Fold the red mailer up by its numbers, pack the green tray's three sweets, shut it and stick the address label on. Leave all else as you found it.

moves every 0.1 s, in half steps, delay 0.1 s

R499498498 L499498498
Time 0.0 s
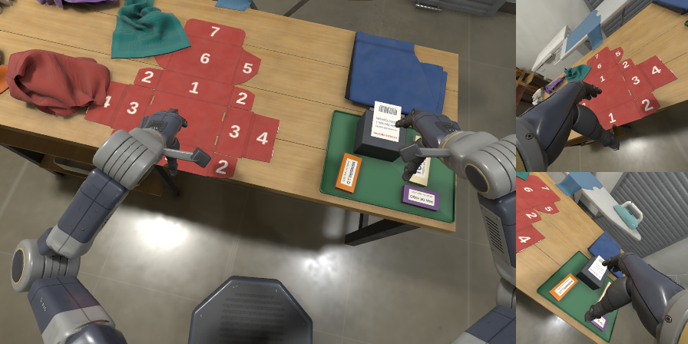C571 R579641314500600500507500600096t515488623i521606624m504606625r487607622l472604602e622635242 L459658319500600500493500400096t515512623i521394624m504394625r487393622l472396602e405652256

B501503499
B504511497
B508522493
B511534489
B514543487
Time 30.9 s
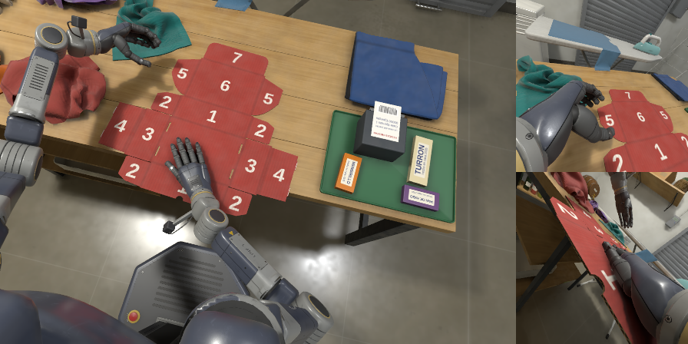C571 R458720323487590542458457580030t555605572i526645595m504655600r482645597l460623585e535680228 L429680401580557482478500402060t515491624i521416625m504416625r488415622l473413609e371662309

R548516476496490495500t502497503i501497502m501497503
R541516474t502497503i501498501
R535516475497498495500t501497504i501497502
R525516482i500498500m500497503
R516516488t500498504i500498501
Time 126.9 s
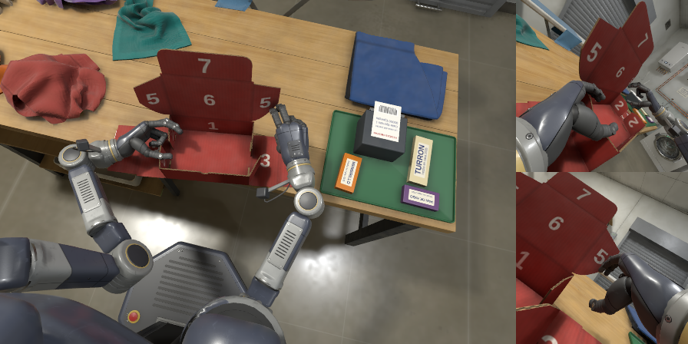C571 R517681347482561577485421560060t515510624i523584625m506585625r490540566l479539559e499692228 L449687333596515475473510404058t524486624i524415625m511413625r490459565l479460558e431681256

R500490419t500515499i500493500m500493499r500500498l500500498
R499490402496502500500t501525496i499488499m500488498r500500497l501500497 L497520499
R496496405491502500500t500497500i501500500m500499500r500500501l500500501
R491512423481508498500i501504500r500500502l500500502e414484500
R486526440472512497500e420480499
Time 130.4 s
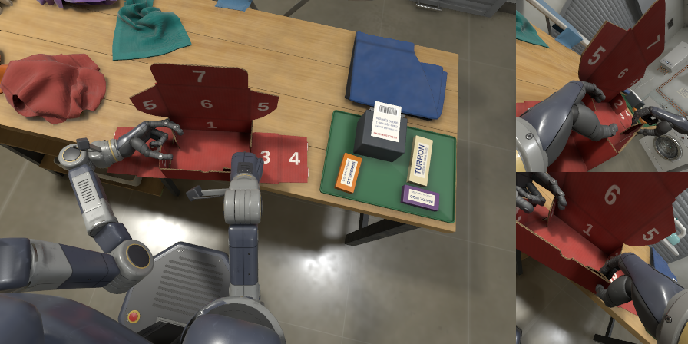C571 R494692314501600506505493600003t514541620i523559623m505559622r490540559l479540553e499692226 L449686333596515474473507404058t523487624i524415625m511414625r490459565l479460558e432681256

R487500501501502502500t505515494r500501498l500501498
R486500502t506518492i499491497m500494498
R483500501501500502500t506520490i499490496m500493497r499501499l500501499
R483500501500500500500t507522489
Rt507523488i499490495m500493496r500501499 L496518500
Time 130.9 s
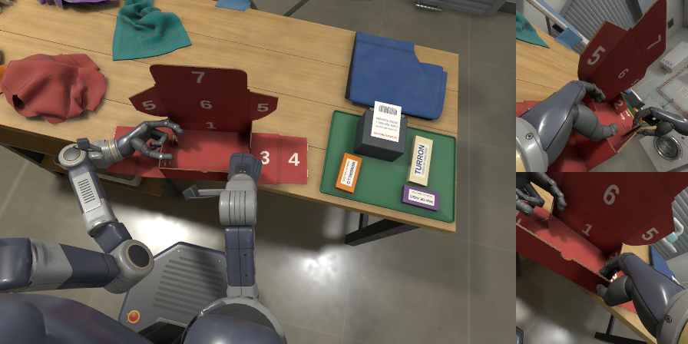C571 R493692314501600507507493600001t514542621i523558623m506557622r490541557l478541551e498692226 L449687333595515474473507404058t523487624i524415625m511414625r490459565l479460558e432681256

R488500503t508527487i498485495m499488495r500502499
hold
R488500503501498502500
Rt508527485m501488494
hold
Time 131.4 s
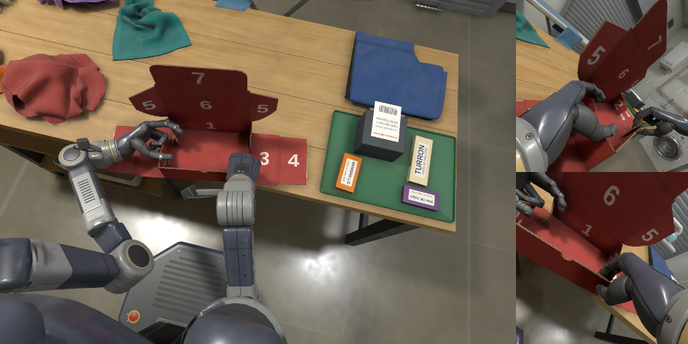C571 R492692314501600507508493599001t514541621i523558624m505556622r490543556l478542551e498692226 L449687333596515474473507404058t522487624i524415625m511414625r490459565l479460558e431681256

R488502497501502502500
R483502492501504502500
R482500489500508500500e462498484
R483500486500510500500e452496482
R483500486501510502500t508527485i498485493m498487492e446494479
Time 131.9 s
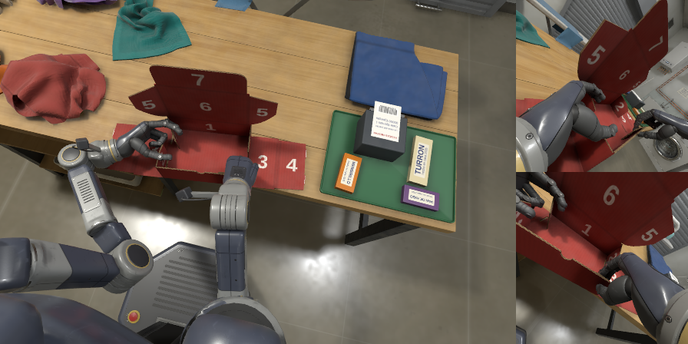C571 R490692311502600507514493599000t515542621i523558624m507556623r490543556l478542551e490692223 L449687333595515474473507404059t522489624i524415625m511414625r490459565l479460558e431681257

R484500483501510502500e450490477
R486500484498508501500e458490480
R491500489498508501500e468492484
R495500494e482496490
hold
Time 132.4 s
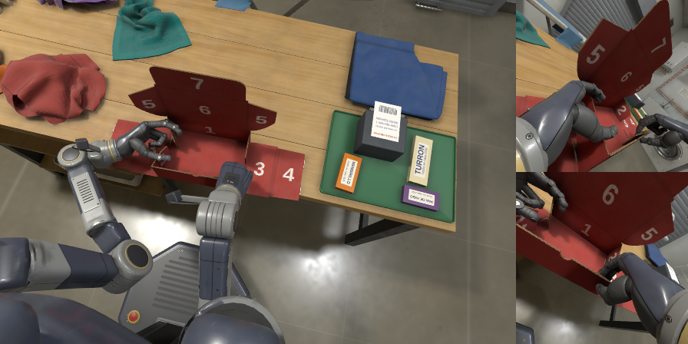C571 R487692308501600507521493598000t515542621i523558624m505556623r490543556l478542551e480690218 L449687333595515474473507404061t522490624i524415625m511414625r490459565l479460558e431680256

hold
Rt508526486
hold
R502498499
hold
R505498497500502500500
R508500494500504500500
R511500491
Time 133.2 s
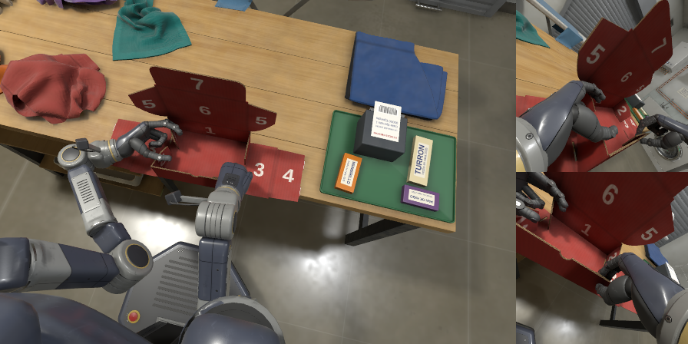C571 R487692308501600507521493597000t516542621i524558624m505557623r490543556l478542551e479689217 L449687333595515474473507404061t522491624i524415625m511414625r490459565l479460558e431681256

R513498490499504498500t507523489i497485494
R515498495t505518491i497487494m500488493
R513498500500500500500t503513495i498491497m500492496
R514498502500498500500t500505498i500497499m500497499
R515498504501496497500t499500500i501501500m500501500
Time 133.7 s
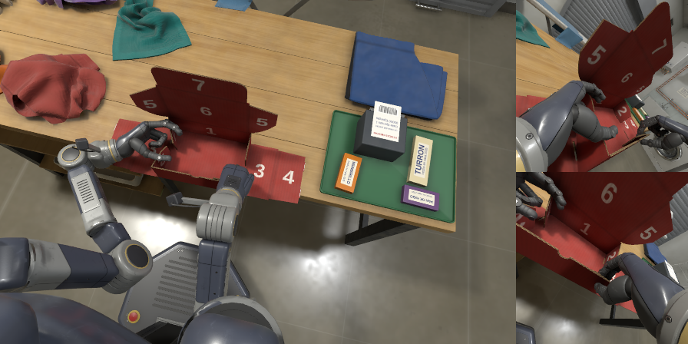C571 R488692307501600507521493597001t519542622i523559625m505557623r490543556l478542551e478689217 L449687333595515474473507404061t522491624i524415625m511415625r490459565l479460558e432681256

R513498505t498498499i500502500m500502500
R511500504500496500500t498500500i500500499m500500499
R507500506500494500500t499500499i500501500m500501500
R507500506500494500500t499495500i500504500m500505501
R511502504500496500500t497487501i500510500m500510502r500500503l500499504
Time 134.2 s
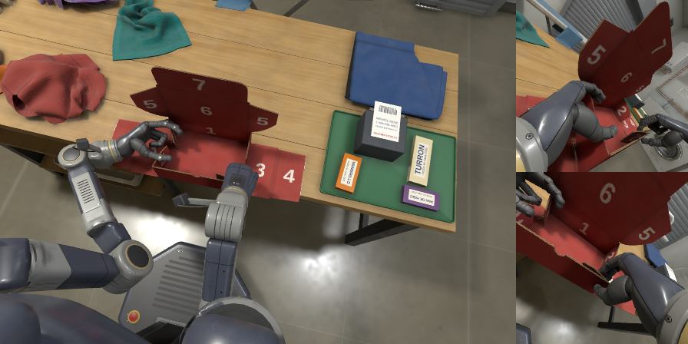C571 R491691308502600507517493598007t518538622i524562625m505559623r490543556l478542551e480690218 L449687333595515474473507404060t522490624i524415625m511415625r490459565l479460558e432681256

R512502501500496500500t497488502i499507500m500506502r500499504l500499503
R511502499500494500500t498487502i499511500m501509501r500498507l501497504
R510500498500494500500t499493501i499508500m501506501r500499504l501498503
R515500495500494500500t500492500i500509500m501509500r500500503l501499503
R521500493500494500500t500496500i500502500m500505500r500500502
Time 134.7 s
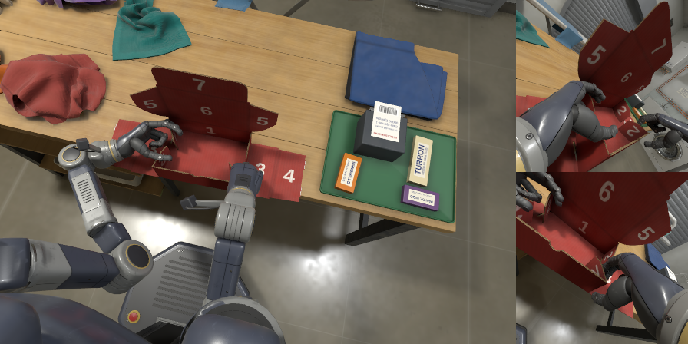C571 R494692307501600508512492599037t515522624i523577625m506571625r490541563l479539556e479690218 L449687333595515474473507404060t522490624i524415625m511415625r490459565l479460558e432681256

R528502489500492500500t500493500i501503500m500507500r500500502l500500502
R535502486500490500500
R550506479503490501500t500492500i500505500m500508500r500499501
R562510472510488502500t500494500r500499501l500500501
R553518467519486502500
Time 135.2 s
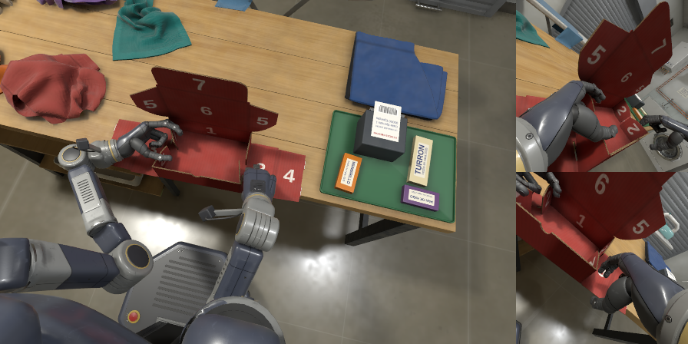C571 R505693303500600510504490599055t515512624i524583625m506582625r490541565l479539559e473688219 L449687333595515474473507404060t522490624i524415625m511415625r490459565l479460558e432681256

R538524467526486504500e415468506
R529528467528488504500e427470514
R529530467530488504500
R530530469532486503500
R530528469531486505500
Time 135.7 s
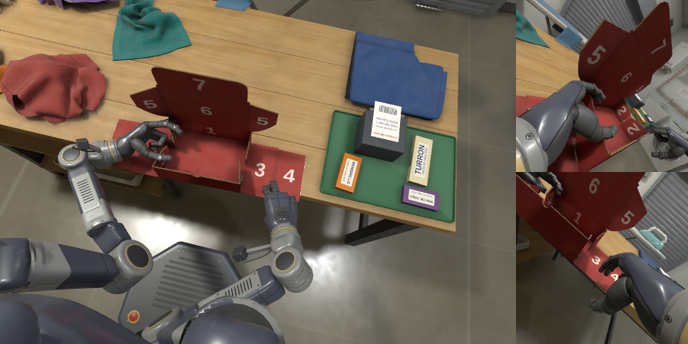C571 R515699294493594534493465594059t515510624i523584625m506584625r490540566l478539559e458682223 L449687333595515474473507404060t522490624i524415625m511415625r490459565l479460558e432681256

R530528469531486505500
R528528470530486504500
R529530471530488504500
R530532475530488504500
R531540481531486505500
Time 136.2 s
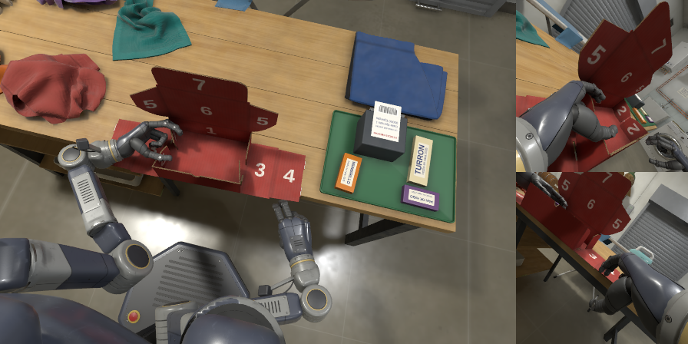C571 R523707287483579559485439578059t515510624i523584625m506584625r490540566l478539559e466686227 L449687333595515474473507404060t522490624i524415625m511415625r490459565l479460558e432681256

R534548487531486505500
R533552491528488504500
R530548497523490503500
R518534501514494502500
R507518501507496501500
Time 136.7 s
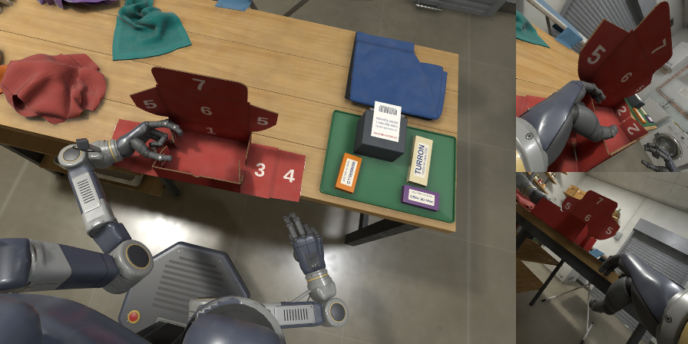C571 R531718284473559576480420556059t515510624i523584625m506584625r490540566l478539559e482691229 L449687333595515474473507404060t522490624i524415625m511414625r490459565l479460558e431681256

hold
hold
hold
R501500502 L499500503500500500500
hold
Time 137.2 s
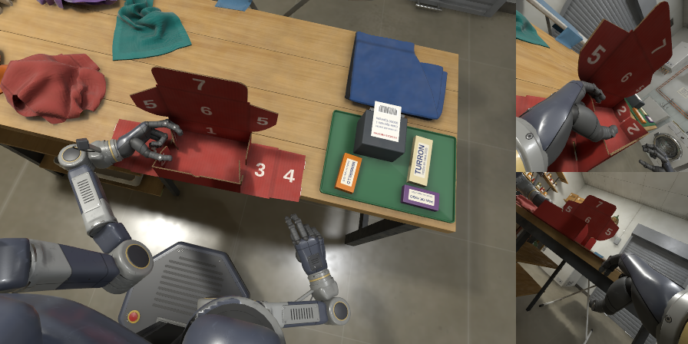C571 R531719284472558576480419555059t515510624i523584625m506584625r490540566l478539559e483691229 L449686333595515474473507404060t521490624i524415625m511415625r490459565l479460558e432681256

hold
L497506499
R497500499
L498500501500500500500
hold
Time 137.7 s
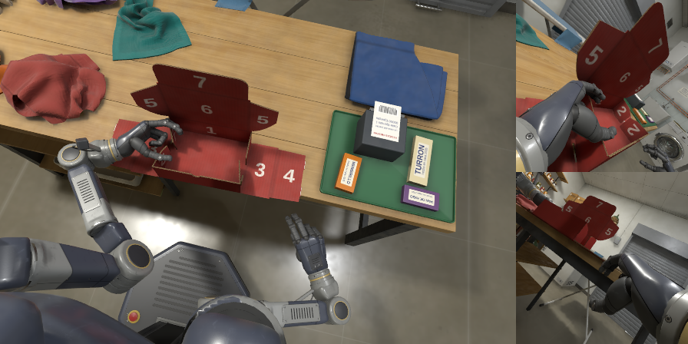C571 R532719284472559576480419555059t515510624i523584625m506584625r490540566l478539559e483691229 L449686333595516475473508404062t518491624i524415625m508414626r490459565l479460558e432680256

hold
L499502498
L499500498500500500500
hold
hold
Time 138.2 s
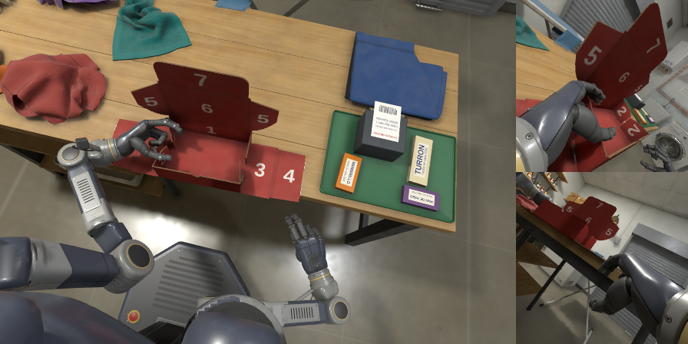C571 R532719285472559576480419555059t515510624i523584625m506584625r490540566l478539559e483691229 L449685334595517475473509404062t517491624i524415625m507414626r490459565l479460558e432680256

hold
R495506522500498500500
R491512544498496501500 Lt498501500i500499500l500500501
R493510532 Lt498503500i500497500m500497500
R498502510 Lt498505500i500495500m500495500r500501501
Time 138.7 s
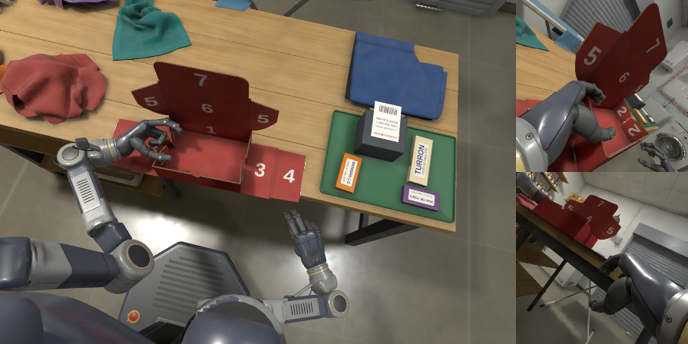C571 R530721290470559575479419555059t515510624i523584625m506584625r490540566l478539559e484691228 L449685334595516475473509404063t517492624i524414625m507414626r490459565l479460559e432680256

Lt498505500
Lt498505500m499497500
R497500499 Lt498504500i500499500
hold
Lt497502500
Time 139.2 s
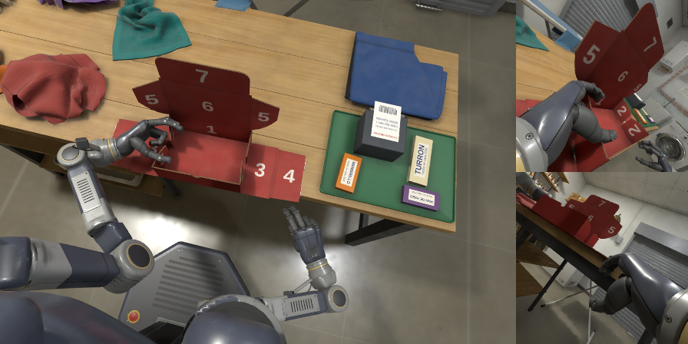C571 R530721291471559575479419555059t515510624i523584625m506584625r490540566l478539559e484691228 L449685334595516475473509404074t516498625i524410625m507409626r490460566l478460559e432680256

R499498498 Lm499500499
hold
Lt498498500i500501500m499501500
L497502499t499492500i500504500m499504500r500499498l501500499
Lt499488500i499506500m499506500r500500497l501500497
R497502503 L498510496i500504500
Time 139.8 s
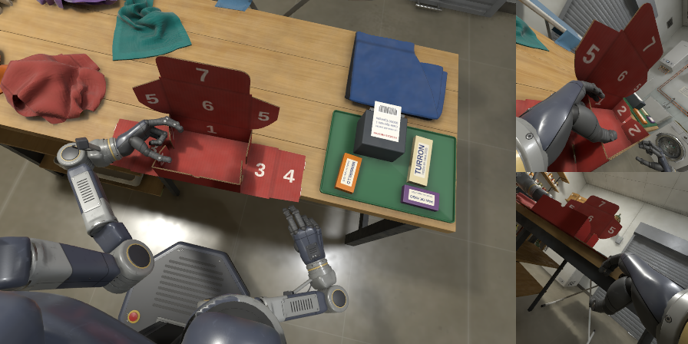C571 R530721291471559575479419555059t515510624i523584625m506584625r490540566l478539559e484691228 L449685334595517475473509404068t516494625i524412625m507411625r490460565l479460559e432680256

R496504511 L497524495t499497500i500500501m500502500r500500497l500500498
R495508518502498499500 L496530495t498503500m499499501r500500497l500500498
R495508522 L497530497t495506500i500497500m498498501l500500498
R498506519 L497528499t492508499m497498500r499499498l500499498
R498504510 L497528499t490509499m496498500r499499500l500499500
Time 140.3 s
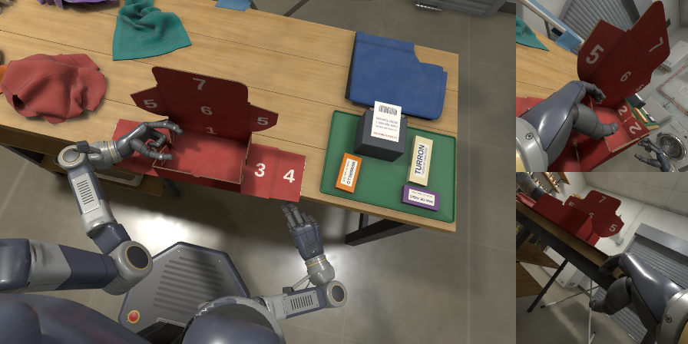C571 R530723294470559575478419555059t515510624i523584625m506584625r490540566l478539559e485691228 L449687333595517475473511404059t526486625i524412626m510412625r491460561l479460555e431681256

L497528499i500498500l500500501
Lt488510500r500500502l500501502
R498498501 Lm495499500r500500502l501501502
Lr500500502
Lr500500502l500500502
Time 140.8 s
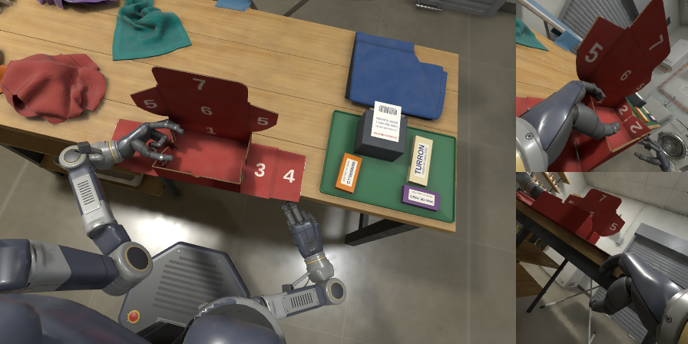C571 R530723295470559575478419554059t515510624i523584625m506584625r490540566l478539559e485691228 L449688333595518475473511404062t528488625i524410626m511410625r490460563l479460557e431681255

hold
Ll500500501
R500498504 Lt487508499
hold
Lr500500501
hold
Lt486509500
R500496504
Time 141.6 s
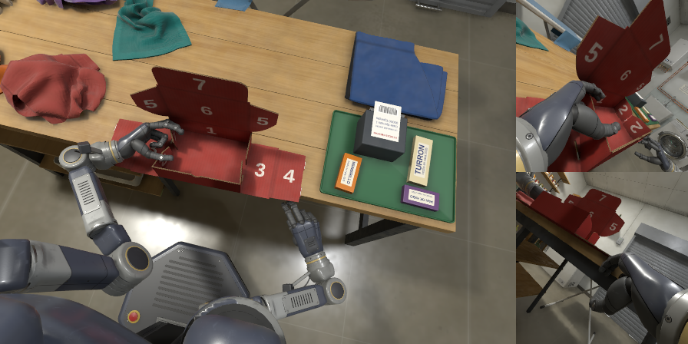C571 R530723295470559575478419554059t515510624i523584625m506584625r490540566l478539559e485691228 L449688333595518475473511404062t529487625i524410626m511410625r490460565l478460558e431681255

R509474511499494498500 L494524501
R519450518499486498500 L494522501
R518436520497482497500
R512432521494480496500 L496520500
R506430522491478495500
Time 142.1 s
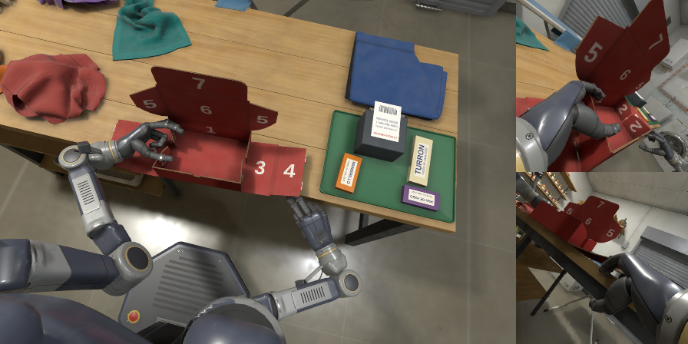C571 R533710298462561570470421553057t515510624i523584625m507579624r490540566l478539559e492692229 L449687333595518475473511404064t528489625i524410626m511409625r490460565l478460558e431681255

R499430522491478495500m499506501
R490432520490476493500m499503501
R483434521490474492500i500499500
R475436522490470492500
R470438525490468492500t500501501m500499500
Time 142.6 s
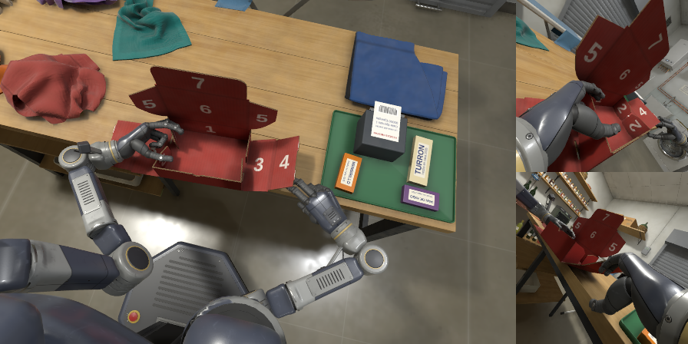C571 R530692303452570553452429551059t515509624i523583625m506585626r490540566l478539559e505691232 L449687333595518475473511404065t528489625i524410626m511409625r490460565l478460558e431681255

R466444527491468489500t500501500
R463450526490468487500i500500501m501500499
R459458526490468487500t500505499i500498500m501498499l501501499
R457466526491470486500t500501500i501500500m500499500l501500500e553482520
R453472526491470484500m500499500e556478516
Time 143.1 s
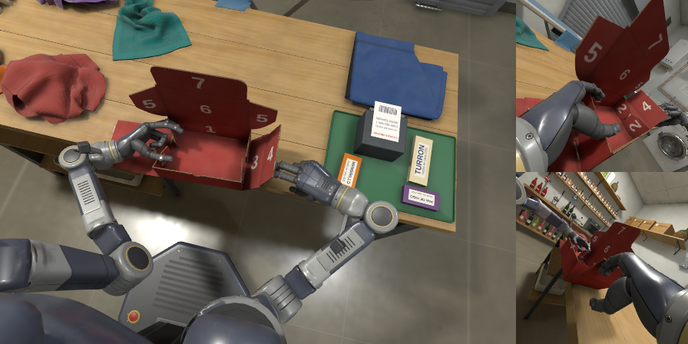C571 R520680309448580530430440539054t515513624i524581625m506582625r490540566l479539559e519687239 L449687333595518475473511404065t528489625i524410626m511409625r490460565l478460558e431681255

R450474525492470484500i500501500e554474521
R442480527492472484500e549474521
R436488527493476481500e547472520
R435496526493478481500m500501501e539474522
R438502524494480483500e524480529
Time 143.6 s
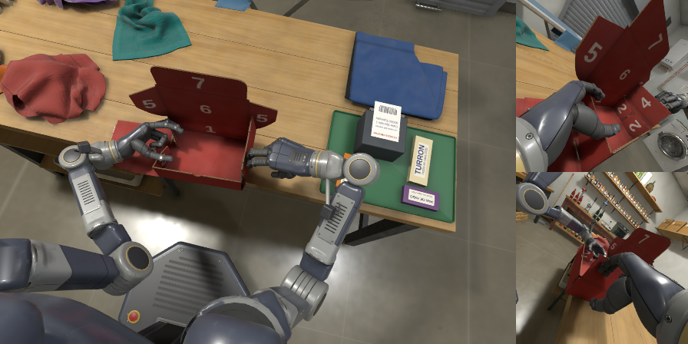C571 R505676315458590512413456523055t515511624i524581625m506581625r490540566l479539559e532680245 L449687333595518475473511404065t528489625i524410626m511409625r490460565l478460558e431681255

R444512521498486486500e507490525
R450522516499492487500
R459532512498498490500i500503500
R469540510498500490500i500504500m500502500
R480546505498500490500
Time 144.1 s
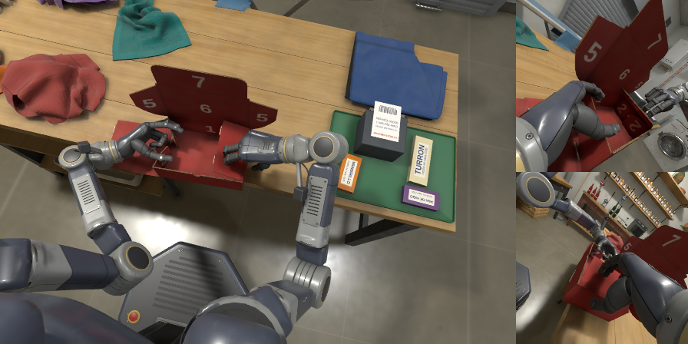C571 R494683319467594506407467517055t515511624i524582625m506581625r490540566l479539559e531679249 L449687333595518475473511404065t528489625i524410626m511409625r490460565l478460558e431681255

R490548502499500487500t500501500i500500501m500501500
R495538503497500479500t500506500i500496500m500497500
R499524503495500469500t500508500i500495500m500495500r500500498l500501498
R501514502493502466500
R501510502493502466500r500500498
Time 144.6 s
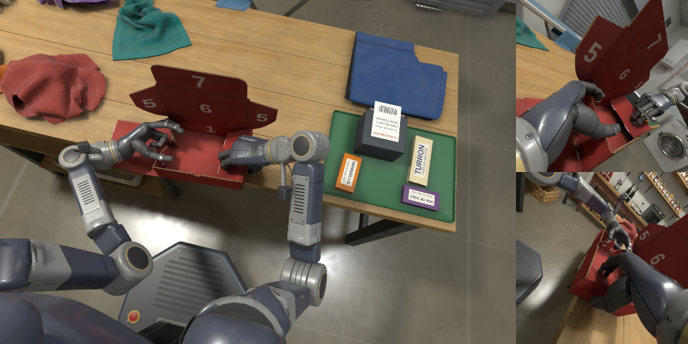C571 R494691319491600502402491518045t515519624i524579625m507579625r490540564l479540558e531679250 L449687333595518475473511404065t528489625i524410626m511409625r490460565l478460558e431681255

R498506501494500468500r500500498l500500499
R498504501494500472500
R498506501495500474500
R501508502495500474500
R501508502495500474500
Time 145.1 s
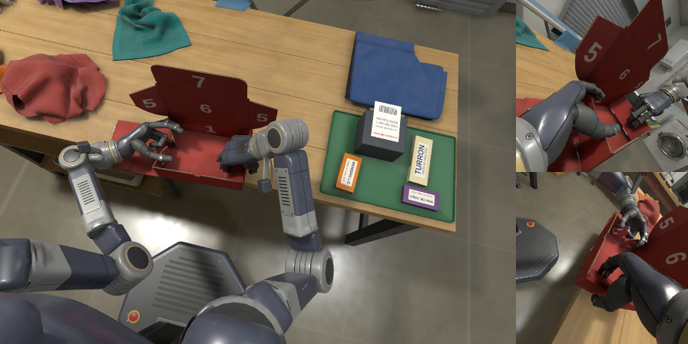C571 R495693319517598497403517518044t515519624i524579625m507578625r490540562l479539557e534675257 L449687333595518475473511404065t528489625i524410626m511409625r490460565l478460558e431681255

R500508500495500476500e509482520
R498506501498500486500t500505499i500495499m500494499e508488512
hold
Ri500496500m500495500
hold
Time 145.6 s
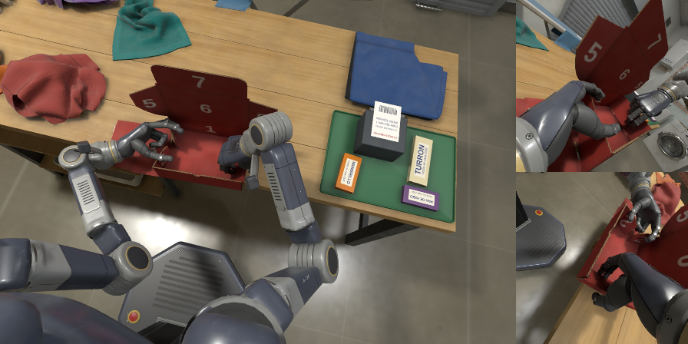C571 R495694319526597496405526517036t515524623i524575625m507575625r490540562l479539557e535672259 L449687333595518475473511404065t528489625i524410626m511409625r490460565l478460558e431681255

Rt500502500i500497500m500495500
Rt500503500i500497500
R500500500i500496500m499495499
Rt500503500m499494499
Ri500496500
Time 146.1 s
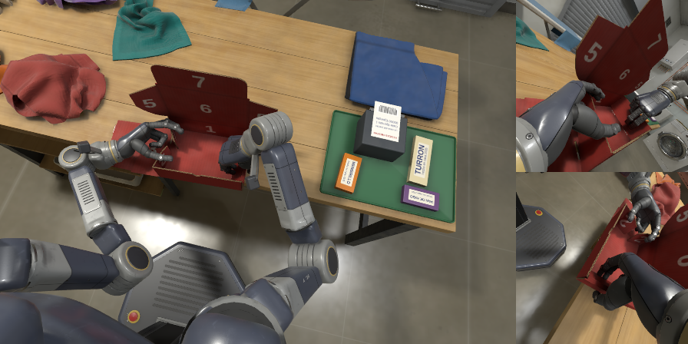C571 R495694319525597496405526518029t515527623i524572625m506572625r490540562l479539557e535672259 L449687333595518475473511404065t528489625i524410626m511409625r490460565l478460558e431681255

Rt500503500m500494499
Ri499496499
Rt500503499m500495499
Ri500496499m500495499
Rt500502500i500497500
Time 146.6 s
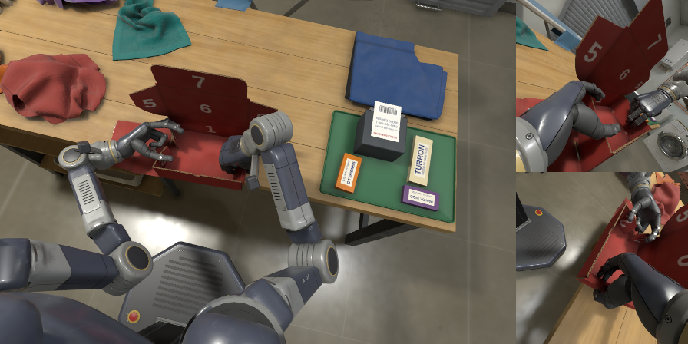C571 R495694319526597496405526518024t515530623i523569625m506569625r490540562l479539557e535672259 L449687333595518475473511404065t528489625i524410626m511409625r490460565l478460558e431681255

R502498499502500508500t500502500
R504498500504500518500t500504500i500497500m500495499
R506498499504500522500t500505499i500496499m500494499
R505498497504500522500t500506499i499495499m500494499r500501499l500500499
R506498499504500522500t500507498i499494499m500493498
